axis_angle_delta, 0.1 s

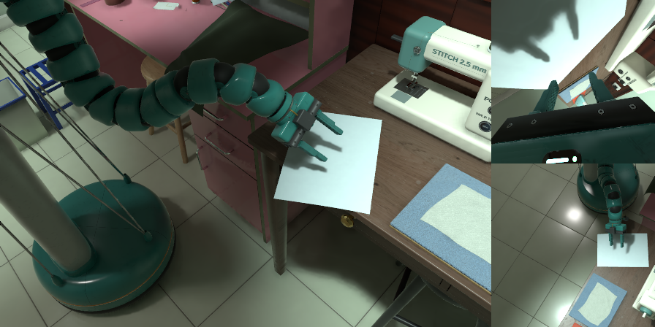R 441 -735 838, 42 -62 -66, 88 13 45, 59. Camera -73 -1095 1488, 40 52 -75, 72 -68 -9

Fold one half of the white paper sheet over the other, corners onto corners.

position: -3.4 -2.0 0.2; rotation: 0.16 -0.97 0.21 9.8; gripper: 5.7
